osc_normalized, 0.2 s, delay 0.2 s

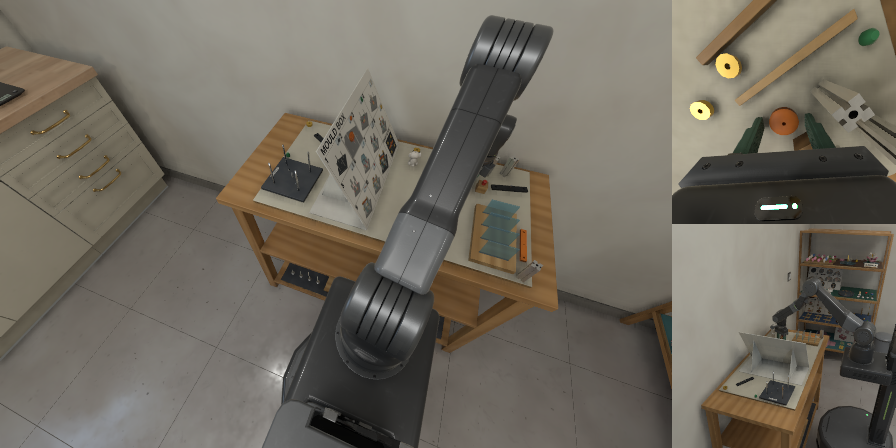R 657 -157 26, 0 1 -100, 87 -50 0, 58. Base. Camera -100 25 729, 53 20 -82, 35 -94 0

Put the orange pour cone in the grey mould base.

[0.000, 0.000, 0.000, 0.000, 0.000, 0.000, 0.67, 0.000, 0.000, 0.000]
